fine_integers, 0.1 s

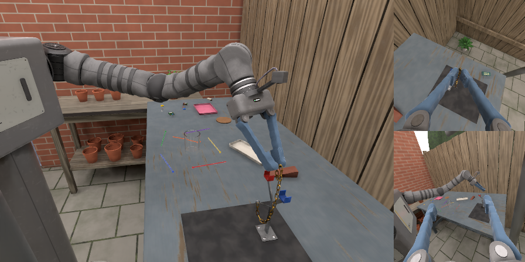R 297 -307 1264, 53 85 -7, 85 -53 -4, 124. L 764 11 1077, 45 -50 -74, -74 -67 0, 6. Camera 688 -404 1352, -20 87 -46, 97 23 1
29717,-30661,126351,-16774,-8938,-15328,12400,76434,1098,107675,24538,-10900,9523,601

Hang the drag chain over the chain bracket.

29721,-30657,126343,-16777,-8936,-15328,12400,76736,880,105002,24035,-10641,10195,0
